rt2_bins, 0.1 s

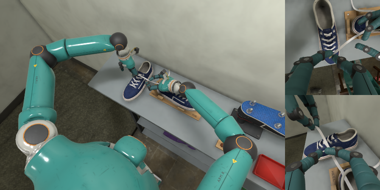R 511 143 905, 10 85 -51, 97 -19 -13, 30, tips 0 -32 145, 12 -8 133, -12 37 146. L 475 238 941, 0 -10 -100, -21 -97 9, 29, tips 0 7 144, 12 -7 146, -12 -72 147. Base. Camera 144 -131 1693, 31 31 -90, 54 -84 -10

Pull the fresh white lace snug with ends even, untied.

0 129 129 125 126 128 126 196 128 128 128 128 128 128 128 128 128 128 128 128 128 128 128 197 128 128 128 128 128 128 128 128 128 128 128 128
